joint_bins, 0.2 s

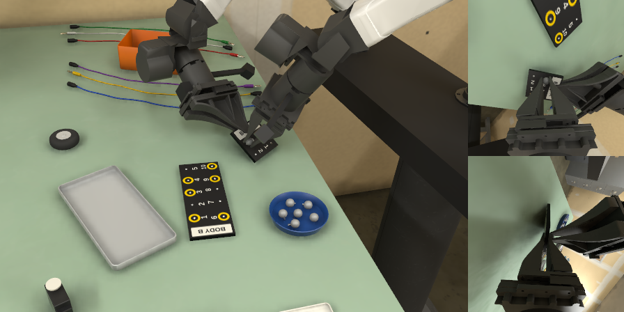R joints 12 53 73 50 30 -6, 450 -68 35, -15 85 -50, -25 46 85, 5. L joints 41 32 98 20 79 -89, 456 -26 39, 25 -47 -85, 67 -55 51, 13. Camera 777 644 563, -32 -73 -60, -93 38 3

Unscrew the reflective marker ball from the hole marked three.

128 128 128 128 128 128 0 127 136 109 140 129 207 38
